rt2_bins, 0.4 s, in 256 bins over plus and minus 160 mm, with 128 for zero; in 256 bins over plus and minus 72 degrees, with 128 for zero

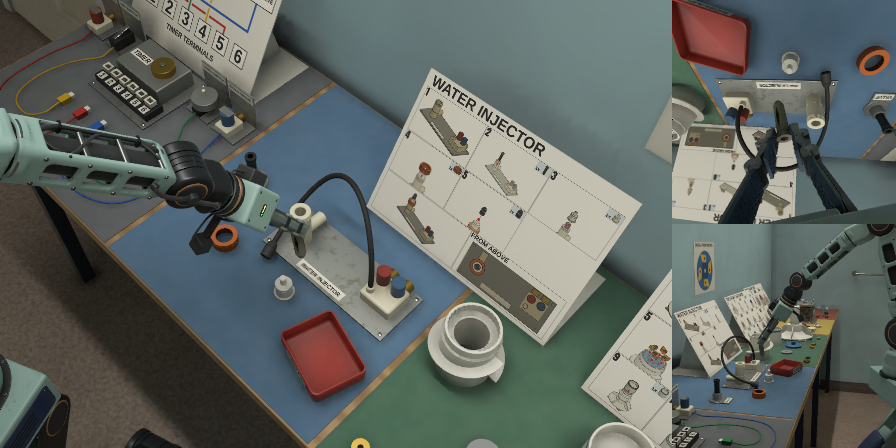R 452 -348 179, 46 -30 -84, 20 95 -23, 21. Base. Camera -175 -672 1149, 55 21 -81, 37 -93 0

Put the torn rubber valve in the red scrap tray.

0 81 101 106 111 157 170 255 128 128 128
